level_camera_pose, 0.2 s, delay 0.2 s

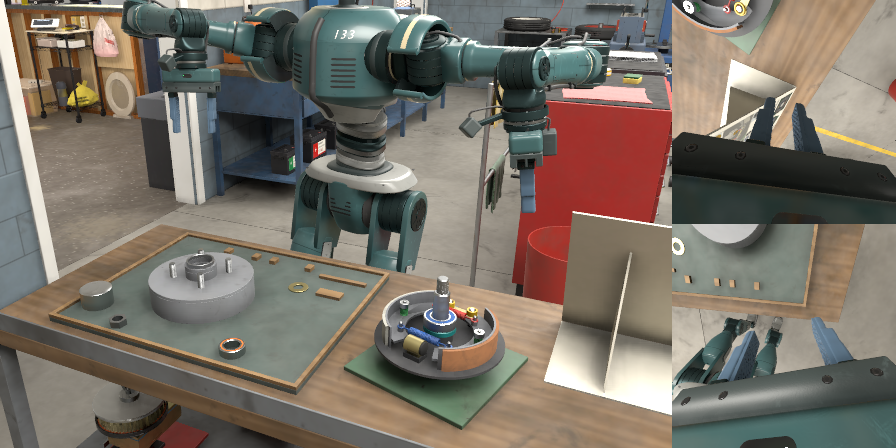R -302 313 1276, -1 99 -14, -99 1 12, 65. L 307 346 916, 14 99 -5, 27 1 96, 22. Base. Camera 1444, 0 39 92, 100 0 0
R425578569499599486401501512065 L577587479514599495527501596022 B500500500

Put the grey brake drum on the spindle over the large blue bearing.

R428592549499596471400501508023 L552592481512599500490501600022
